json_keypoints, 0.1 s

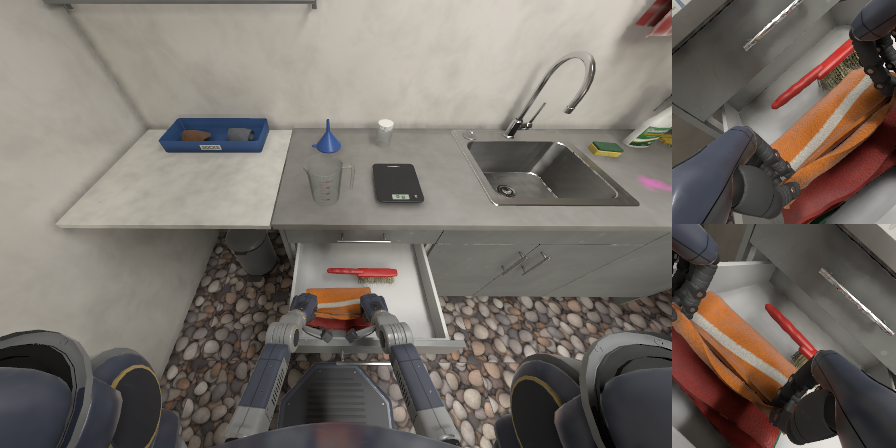R 343 -98 80, 4 6 -100, 98 18 5, 1, tips 16 35 125, 20 51 126, 5 52 126, -13 48 121, -27 49 109. L 345 81 79, 5 -6 -100, -98 19 -6, 0, tips 20 -38 124, 21 -55 127, 2 -48 126, -13 -47 121, -27 -49 110. Base. Head 0 52. Camera 106 0 883, 62 0 -79, 0 -100 0
{"right": {"points": [338.2, -105.2, 199.2, 333.1, -100.4, 79.0, 353.6, -96.5, 80.1], "thumb": [15.7, 35.4, 124.8], "index": [20.4, 50.5, 125.6], "middle": [4.6, 52.1, 125.8], "ring": [-12.9, 47.5, 121.2], "little": [-27.2, 49.4, 109.5]}, "left": {"points": [339.2, 88.7, 198.5, 334.9, 82.8, 78.3, 354.5, 79.0, 79.4], "thumb": [19.6, -38.0, 124.3], "index": [21.1, -55.5, 127.1], "middle": [1.8, -48.5, 126.1], "ring": [-12.8, -47.4, 121.1], "little": [-27.3, -49.3, 109.7]}, "base": [0.0, 0.0, 0.000], "head": [0.001, 0.906]}

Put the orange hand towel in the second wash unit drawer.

{"right": {"points": [338.5, -105.2, 190.9, 331.7, -100.4, 70.8, 351.3, -96.7, 71.5], "thumb": [19.0, 68.6, 109.2], "index": [19.2, 31.2, 116.3], "middle": [4.8, 42.9, 120.8], "ring": [-12.9, 47.3, 121.1], "little": [-27.1, 49.4, 109.5]}, "left": {"points": [339.0, 87.8, 190.3, 332.0, 82.9, 70.2, 351.6, 79.1, 70.9], "thumb": [19.6, -69.4, 109.1], "index": [19.2, -31.6, 117.1], "middle": [4.6, -38.4, 120.9], "ring": [-12.7, -48.2, 121.2], "little": [-28.0, -48.6, 109.6]}, "base": [0.1, 0.2, 0.000]}
